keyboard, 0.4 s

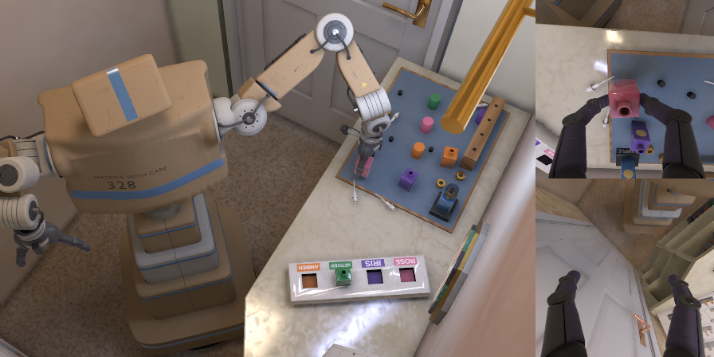R -515 1361 540, 0 100 0, 97 0 24, 126, tips 0 -74 146, 0 74 147. L 248 1636 931, 0 100 0, 43 0 90, 35, tips 0 26 146, 0 -26 147. Base. Camera 2571, -2 88 47, 100 2 0

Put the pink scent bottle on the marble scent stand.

L> d41 r6 s76 q33 x15
